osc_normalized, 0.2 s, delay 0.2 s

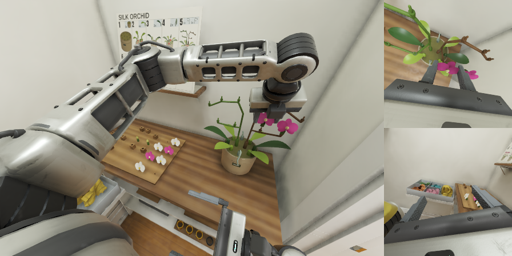R 201 125 179, -24 97 2, 89 21 42, 110. L 531 46 313, 53 2 -85, 30 -94 16, 46. Base. Head 33 35. Camera 113 49 521, 68 45 -57, 55 -83 0

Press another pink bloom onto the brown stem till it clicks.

[0.000, 0.000, 0.000, 0.000, 0.000, 0.000, -1.00, 0.005, -0.007, -0.020, 0.000, 0.000, 0.000, 0.34, 0.000, 0.000, 0.000, 0.000, 0.000]
